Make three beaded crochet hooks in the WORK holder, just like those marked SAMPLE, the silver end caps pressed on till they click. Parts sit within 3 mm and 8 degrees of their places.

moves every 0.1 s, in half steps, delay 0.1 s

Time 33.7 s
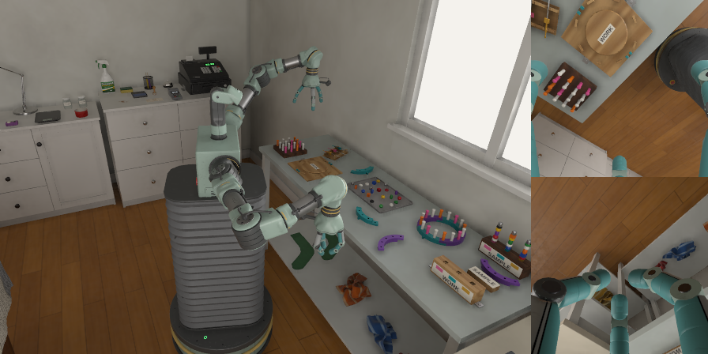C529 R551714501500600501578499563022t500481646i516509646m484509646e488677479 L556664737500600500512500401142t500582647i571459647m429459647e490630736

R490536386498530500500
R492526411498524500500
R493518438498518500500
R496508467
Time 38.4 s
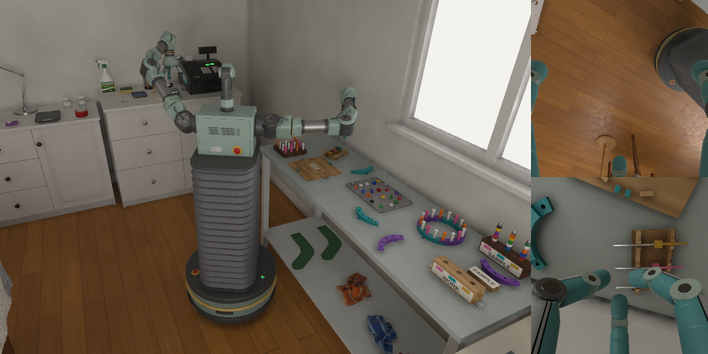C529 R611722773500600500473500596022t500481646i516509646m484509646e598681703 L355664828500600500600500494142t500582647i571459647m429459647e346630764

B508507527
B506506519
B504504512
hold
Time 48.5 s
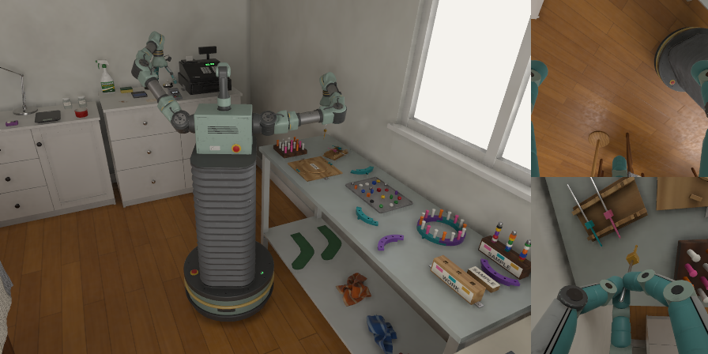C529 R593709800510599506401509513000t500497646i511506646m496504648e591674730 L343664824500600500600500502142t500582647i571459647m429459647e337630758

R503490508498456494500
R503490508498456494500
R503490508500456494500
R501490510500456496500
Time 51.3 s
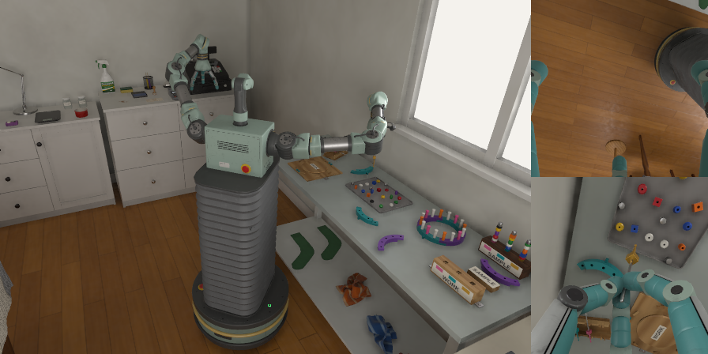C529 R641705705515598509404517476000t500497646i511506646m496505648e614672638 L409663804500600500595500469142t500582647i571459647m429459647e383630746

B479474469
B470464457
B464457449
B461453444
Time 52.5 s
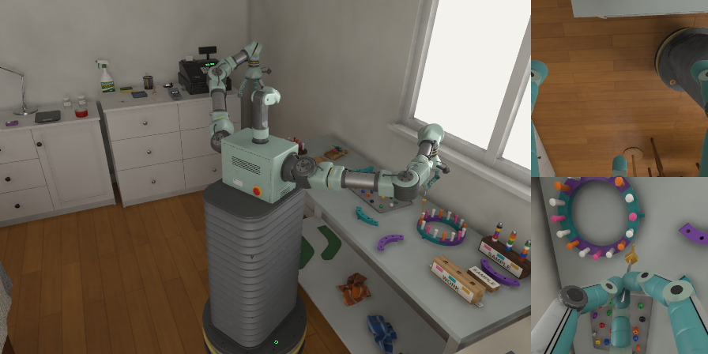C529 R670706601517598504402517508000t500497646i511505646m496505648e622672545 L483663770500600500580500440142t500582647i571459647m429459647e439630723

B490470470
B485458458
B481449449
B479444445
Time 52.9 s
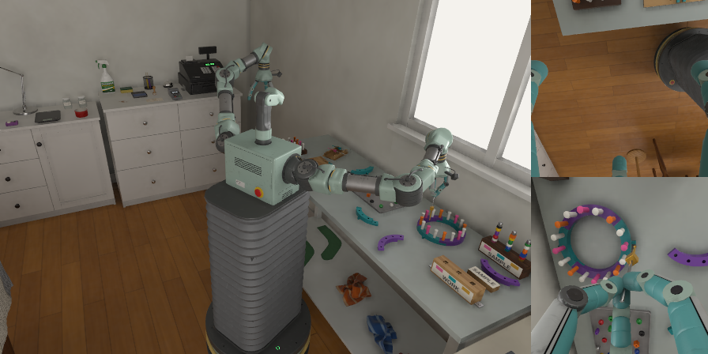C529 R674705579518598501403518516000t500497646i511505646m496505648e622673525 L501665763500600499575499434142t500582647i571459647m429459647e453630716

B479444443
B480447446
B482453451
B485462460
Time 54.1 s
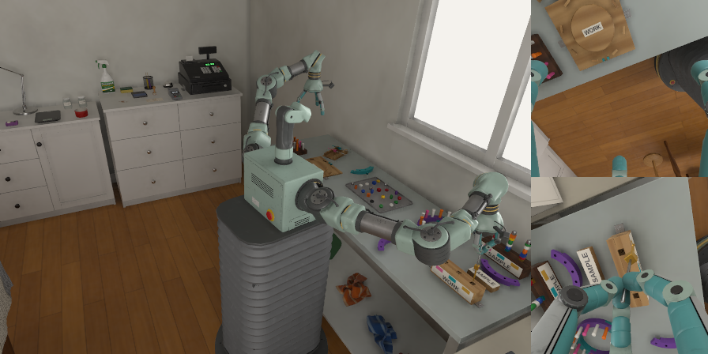C529 R678705499518598497410517540000t500497646i511505646m496505648e615673461 L557665720500600499556499417142t500582647i571459647m429459647e499630688

hold
hold
hold
hold
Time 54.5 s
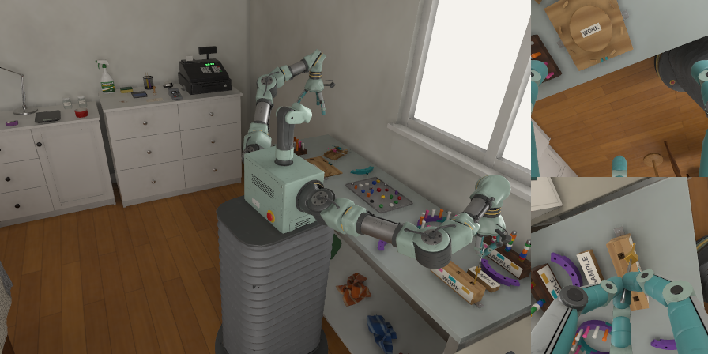C529 R679706497517598497410517540000t500498646i511505646m496505648e615673460 L558664719500600500555500417142t500582647i571459647m429459647e499630688

hold
hold
R502502504503508500500
R507508508506516499500
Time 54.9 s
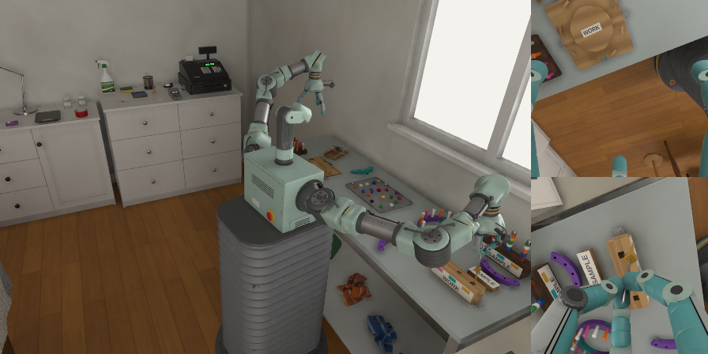C529 R678706498517598497410517540000t500497646i511505646m496505648e615673460 L558664719500600500555500417142t500582647i571459647m429459647e499630688

R512516514507526500500i491496495
R515522516508532499500
R517524518508534499500
R517524518511534498500
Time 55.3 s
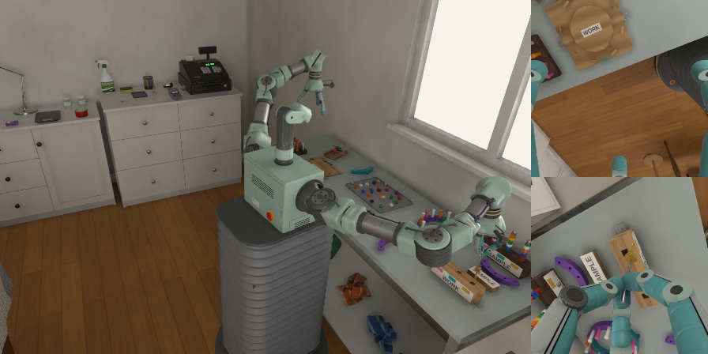C529 R681709500517598499418515555000t500498646i511505645m496505648e616673462 L558664719500600500555500417142t500582647i571459647m429459647e499630688

R517522518510534500500
R515522516508532499500
R510522513506524499500
R504526508504514498500
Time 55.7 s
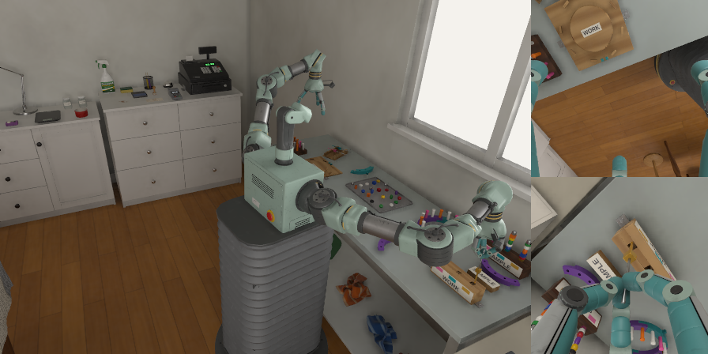C529 R684713503517598501429512569000t500498646i511505645m496505648e618674464 L558664719500600500555500417142t500582647i571459647m429459647e499630688

R500526503
R499524502501502498500
R497514500
hold
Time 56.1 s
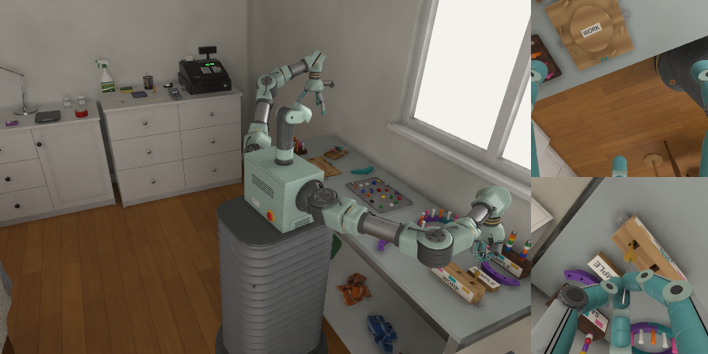C529 R685719504518598501434511574000t500498646i508504644m496505648e618676463 L558664719500600500555500417142t500582647i571459647m429459647e499630688

R498498499500500500500i493497497m512490491
hold
R497496500
Ri492496496
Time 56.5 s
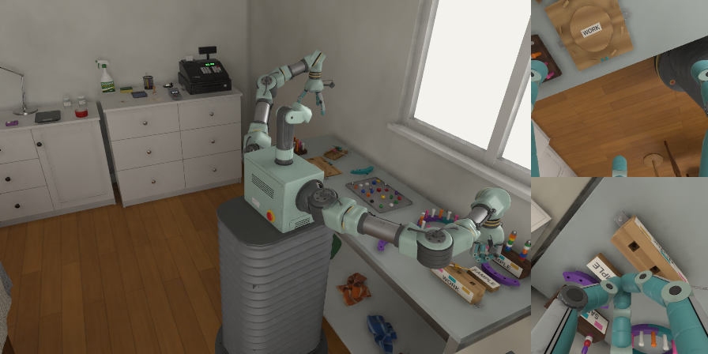C529 R685719504518598501434511574000t500497646i509504645m495507648e618676463 L558664719500600500555500417142t500582647i571459647m429459647e499630688

hold
Rt500506496i494498497m510490492
Rt500501499i499501500m505494496
hold
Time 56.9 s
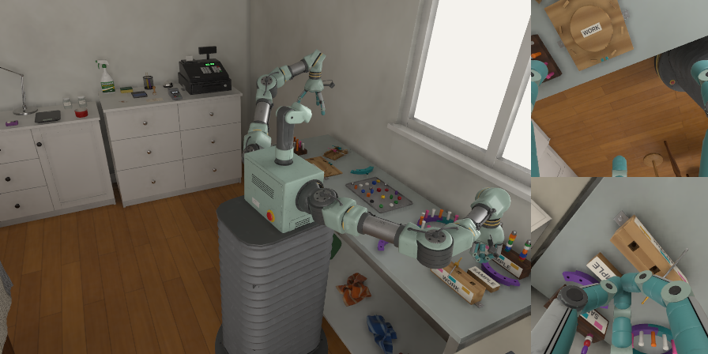C529 R685719504518598501434511574000t500497646i509504645m495507648e618676463 L558664719500600500555500417142t500582647i571459647m429459647e499630688

hold
R495500514500498503500t500502498
R490502530500496507500t500498499i500501500m502497497
R482506554498494513500t500489500i505504501m494502499
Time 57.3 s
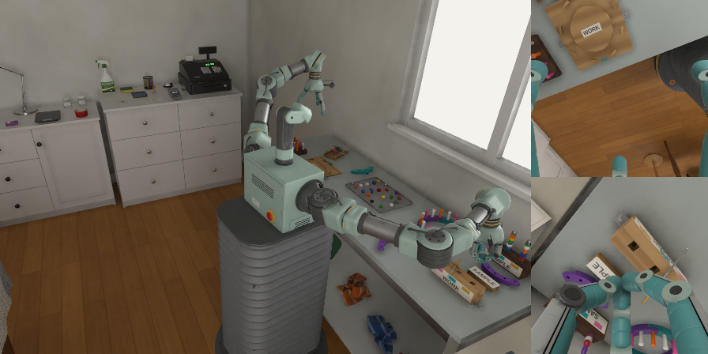C529 R685719504518598501434511574000t500496646i510505645m494506648e618676464 L558664719500600500555500417142t500582647i571459647m429459647e499630688

R475510571497492518500t500482500i509506501m487506499
R472518581496488522500m487507499
R475528581498486523500t500491500m490505500
R476542569500490517500m495502500
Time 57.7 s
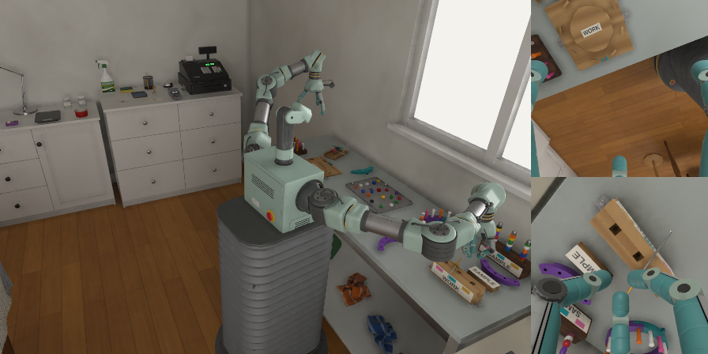C529 R682722515508600500429505570022t500480646i517510646m485510647e623675470 L558664719500600500555500417142t500582647i571459647m429459647e499630688

R480554553500496510500
R487552530500498503500
R492542514t500501500
R496524502m501499500
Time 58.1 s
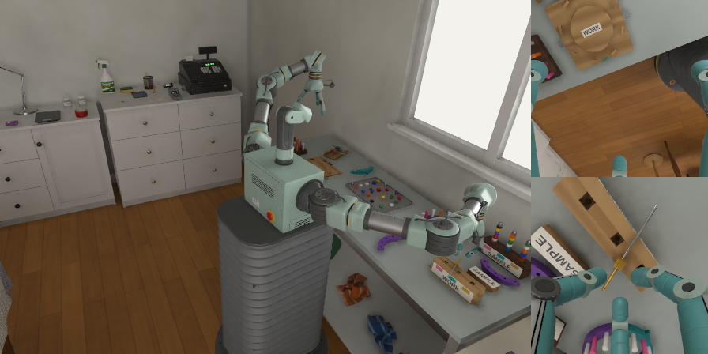C529 R678731526500600500426500567029t500477646i519511646m480512647e628677476 L558664719500600500555500417142t500582647i571459647m429459647e499630688

hold
hold
hold
hold
hold
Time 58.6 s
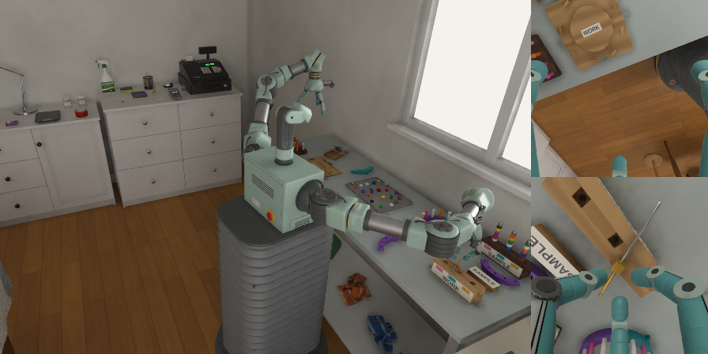C529 R678734526500600500426500567028t500478646i519511646m481511647e628678476 L558664719500600500555500417142t500582647i571459647m429459647e499630688

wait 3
R498510499500502500500
R498526499500504500500
R498538499
R498542499
R497536500
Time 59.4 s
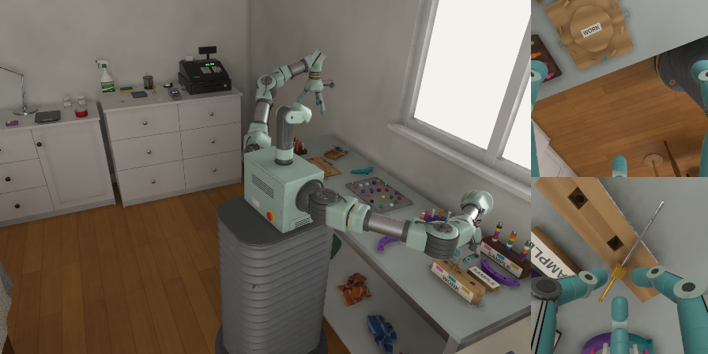C529 R678738526500600500427500568028t500478646i519511646m481511647e628680476 L558664719500600500555500417142t500582647i571459647m429459647e499630688

R496528499
R496516499
hold
hold
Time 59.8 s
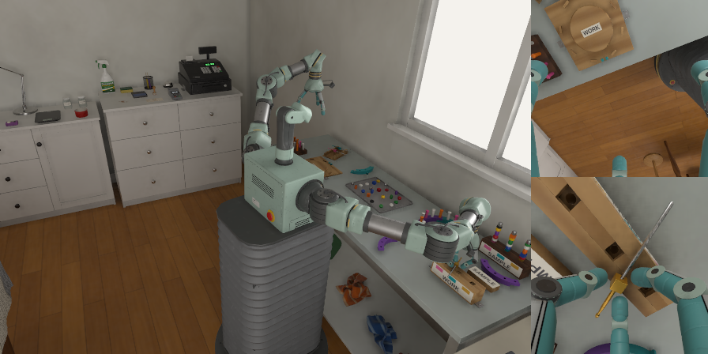C529 R678744526500600500427500568028t500478646i519511646m481511647e628682476 L558664719500600500555500417142t500582647i571459647m429459647e499630688

hold
Rt500503500i497498500m504498500
Rt500504500i496498500m504497500
Ri496498500m504497500
Rt500504501i496498500m505497500
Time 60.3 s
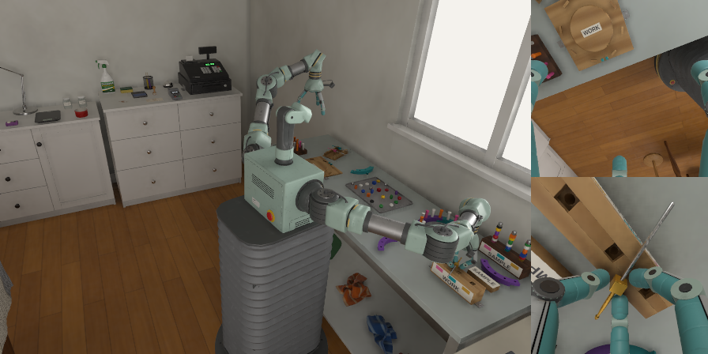C529 R678744526500600500427500568021t500481646i516509646m485509647e628682476 L558664719500600500555500417142t500582647i571459647m429459647e499630688

Rt500504501i496498500m505497500
Rt500504500i496498500m505497500
Rt500503500i498499500m501499500
Rt500504498i496498498m505497497
Rt500505498i494497497m507496496
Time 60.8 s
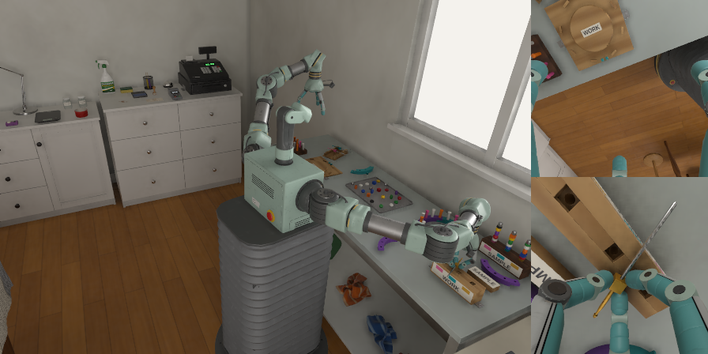C529 R678744526500600500427500568015t500484647i514508647m488507648e628682476 L558664719500600500555500417142t500582647i571459647m429459647e499630688

Rt500505497
Ri495497497
Rt500504498
hold
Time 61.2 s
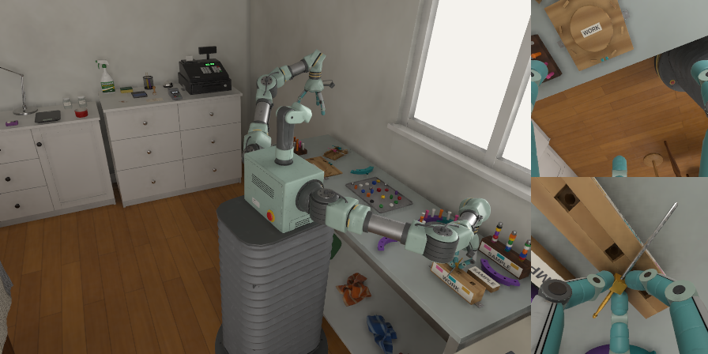C529 R678744526500600500427500568013t500485646i513508647m488507647e628682476 L558664719500600500555500417142t500582647i571459647m429459647e499630688

hold
R497480500
R498458499e504478508
R498426496
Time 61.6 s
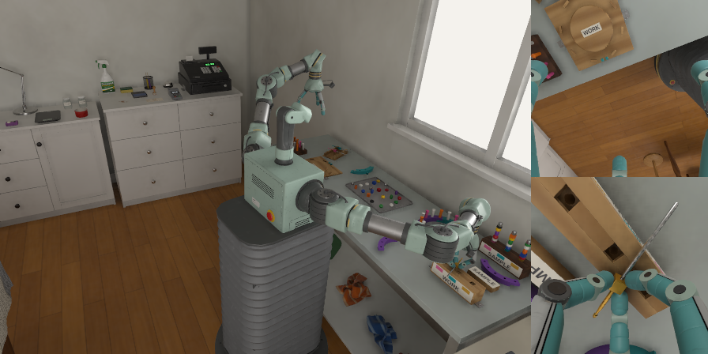C529 R678744526500600500427500568013t500485647i513508646m488507647e628682476 L558664719500600500555500417142t500582647i571459647m429459647e499630688

R494408491500498500500
R488420473500490500500
R480446457497478500500
R475476444497466500500
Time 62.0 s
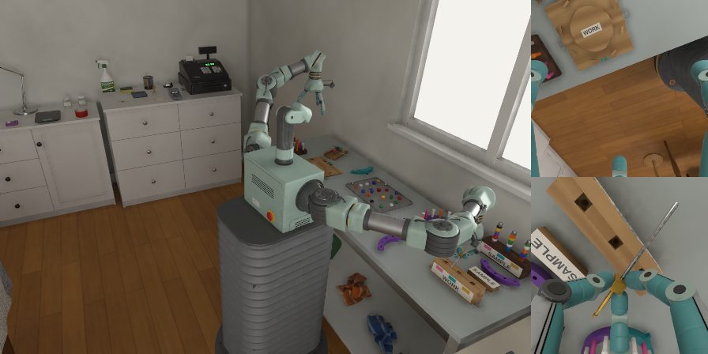C529 R678730524500600500426500567013t500485647i513508646m488507647e627676475 L558664719500600500555500417142t500582647i571459647m429459647e499630688

R474492438497460500500
R473504432499456502500
R471510428499456502500
R469514424498454503500
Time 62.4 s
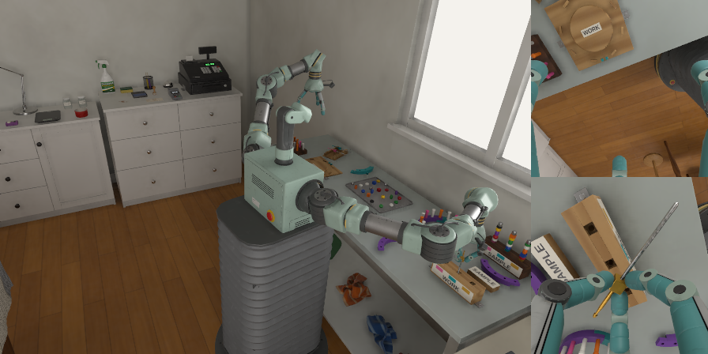C529 R674728514500600499413500549013t500485647i513508646m488507647e621676467 L558664719500600500555500417142t500582647i571459647m429459647e499630688

R469514424497456500500
R469512427497458500500
R472512434497462500500
R476508449499468502500
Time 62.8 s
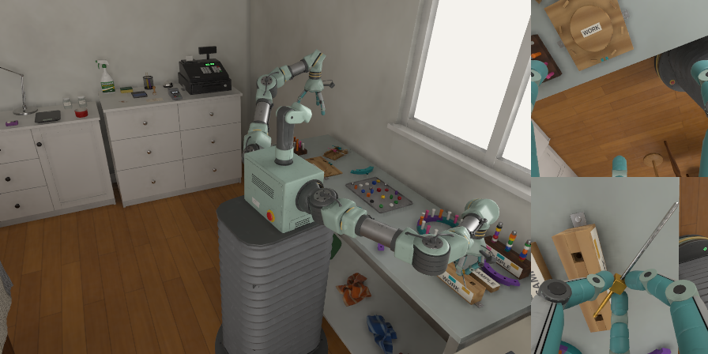C529 R669731500500600498403500523013t500485647i513508646m488507647e613679458 L558664719500600500555500417142t500582647i571459647m429459647e499630688

R484504465499478502500
R490500483499488502500
R496498492
hold
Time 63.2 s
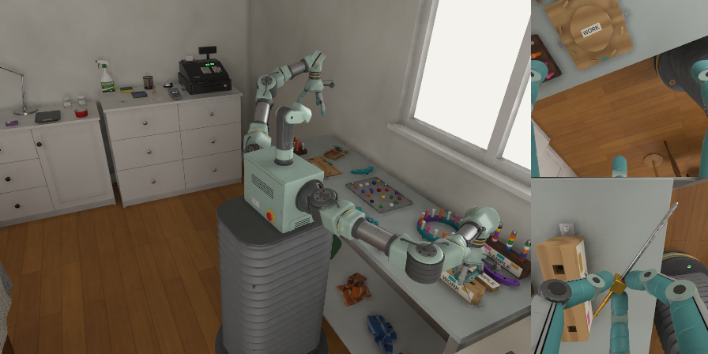C529 R666733493499600497400500508013t500485647i513508646m488507647e609681454 L558664719500600500555500417142t500582647i571459647m429459647e499630688

hold
hold
B501502502
B505510509
B509521519
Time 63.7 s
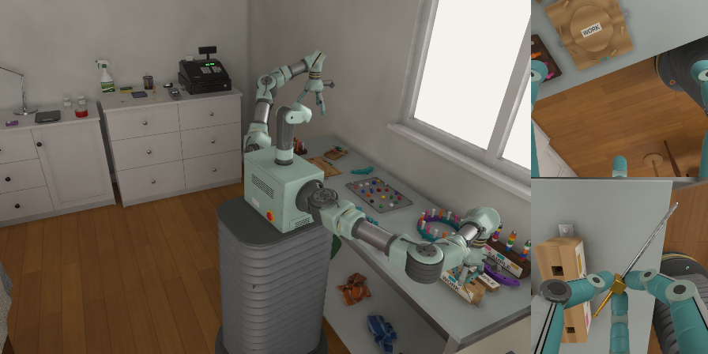C529 R666733493499600497400499507013t500485647i513508646m488507647e610681457 L557664719500600500556500417142t500582647i571459647m429459647e498630690

B514531530
R493490515498498499500 B518541539
B521549546
B523555550
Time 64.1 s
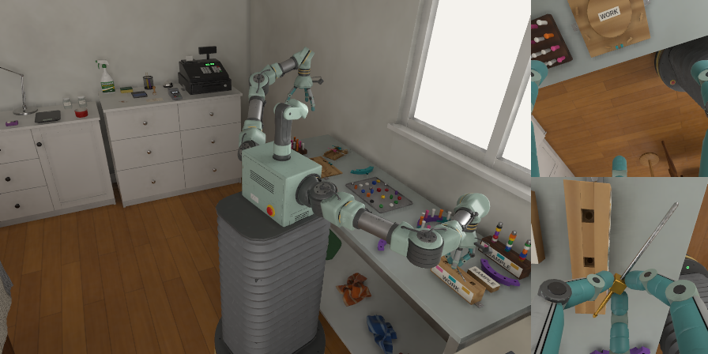C529 R669733525499600497400499497013t500485647i513508646m488507647e617681486 L539664739500600500564500423142t500582647i571459647m429459647e480630706

R496496496 B524559554
B525561556
B525561557
B524558555
